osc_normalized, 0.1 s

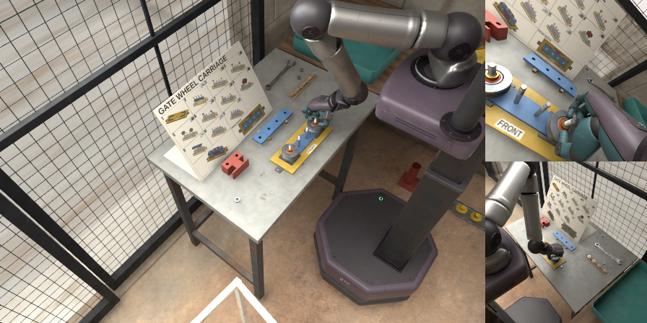R 360 70 848, 0 0 -100, 100 0 0, 14, tips 17 26 107, 18 66 108, 7 44 65, -10 42 58, -22 41 53. Base. Camera -75 898 1883, 42 -42 -81, -76 -65 -6

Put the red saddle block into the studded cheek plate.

[0.000, 0.000, 0.000, 0.000, 0.000, 0.000, 0.72, 0.000, 0.000, 0.000, 0.000, 0.000, 0.000, 0.000, -0.004, 0.007, 0.000, -0.002, 0.012, 0.000, 0.000, 0.000, 0.000, 0.000, 0.000]
